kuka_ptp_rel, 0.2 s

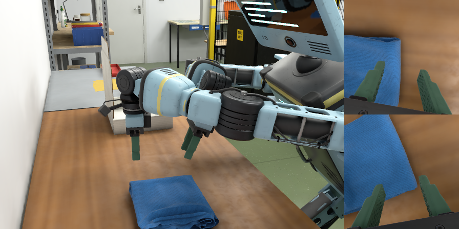R joints 127 12 -83 105 -106 95 -88, 495 26 118, 37 5 -93, 1 -100 -5, 50. L joints 132 -2 -90 43 -86 98 -135, 643 25 122, 0 6 -100, -1 -100 -6, 49. Torso joints 312. Base. Camera 633 895 561, -10 -93 -35, -99 11 0

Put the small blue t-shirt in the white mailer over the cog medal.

R: PTP_REL {A1 -0.01, A2 -0.03, A3 -0.01, A4 -0.06, A5 -0.01, A6 0.00, A7 -0.03}
L: PTP_REL {A1 -0.01, A2 0.00, A3 0.00, A4 -0.05, A5 0.00, A6 -0.01, A7 -0.05}
SET_base({forward 0.0, left 0.0, turn_left -1.73})
